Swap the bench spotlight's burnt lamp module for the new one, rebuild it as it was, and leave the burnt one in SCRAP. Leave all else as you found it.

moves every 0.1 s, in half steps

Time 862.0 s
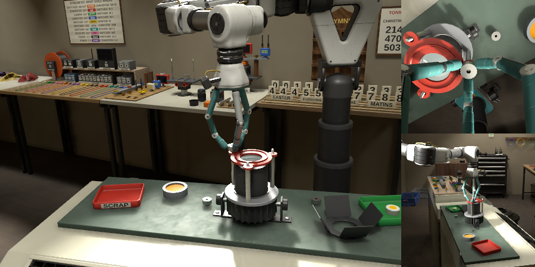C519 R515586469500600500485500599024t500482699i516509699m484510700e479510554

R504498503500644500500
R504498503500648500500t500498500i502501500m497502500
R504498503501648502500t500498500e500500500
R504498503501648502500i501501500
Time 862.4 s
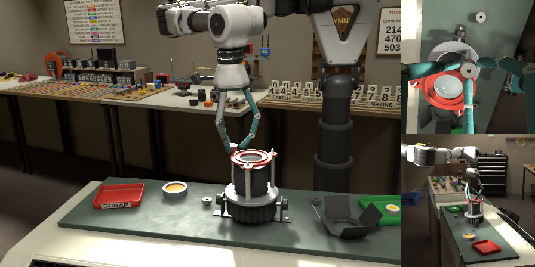C519 R516586470500600500562500578030t500479699i519511699m481511699e480511554

R503496501500648500500t500498501i501501500
R503496501500648500500
R501496502500648500500
R502498504500648500500
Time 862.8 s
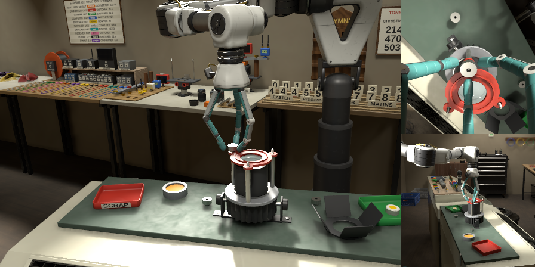C519 R516586469500600500599500517032t500477700i520511700m481511699e480511554

R504498503500648500500e499502503
R504498503500648500500
R503496501500648500500
R503498501500648500500
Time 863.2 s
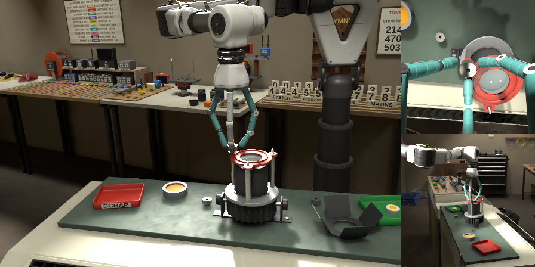C519 R515586470500600500571500430032t500477700i520511700m481511699e480512554

R503498501500648500500e500500500
R504498503500648500500
R504496503500648500500
R502496504500648500500
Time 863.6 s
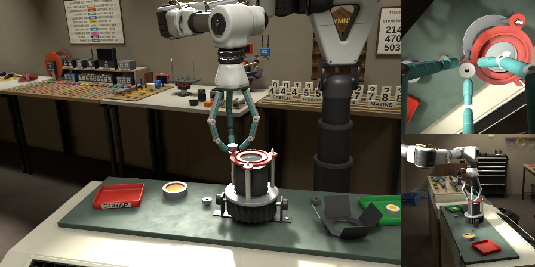C519 R516586469500600500496500400032t500477700i520511700m481511699e480512554

R502498504500648500500
R501496502500648500500
R504498503500648500500e500500500
R503498501500648500500
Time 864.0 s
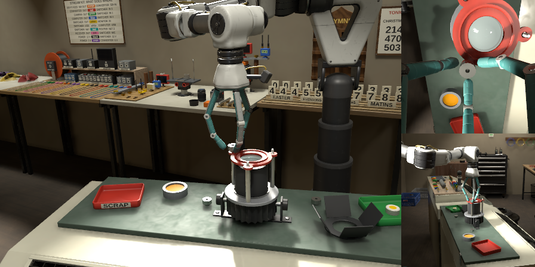C519 R515586470500600500423500437032t500477700i520511700m481511699e480513554

R503496501500648500500
R502498504500648500500
R502498504500622500500
R504496503500578500500
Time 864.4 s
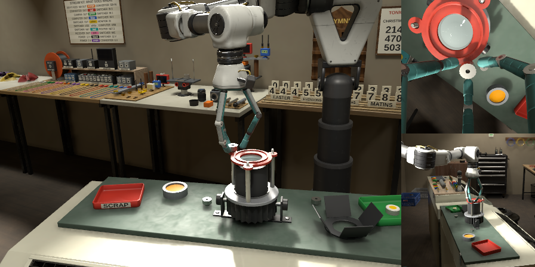C519 R515586470500600500401500513032t500477700i520511700m481511699e480514554

hold
hold
hold
hold
Rt500503500i498498500m502498500
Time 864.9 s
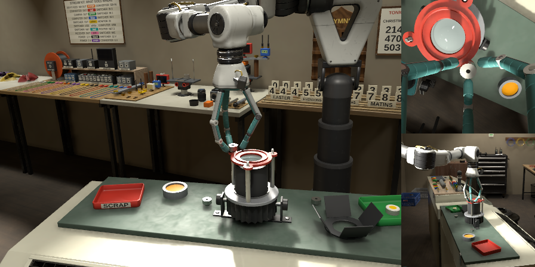C519 R516586470501600500404501528032t500477700i520511700m481511699e480514554

R503498501498498501500t500505500i496497500m504497500
R503498501498494501500t500505500
R501498502500482500500t500505500i496498500m504498500
R502496504500444500500t500501500i499500500m501500500
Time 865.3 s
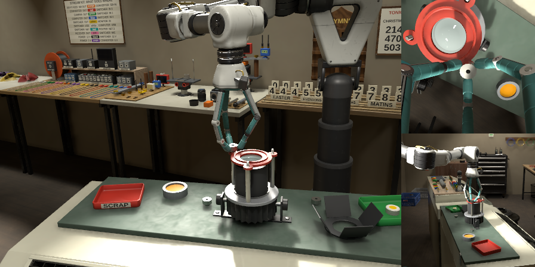C519 R516586470501600500403500522022t500483700i515508700m484509700e480514554

R503496501500404500500t500504498i495497498m506497498e498492501
R503498501500372500500t500507497i491495496m510495496
R503498501500358500500t500506498i493496497m508496497
R502496504498354501500t500506498i493495497m509496497
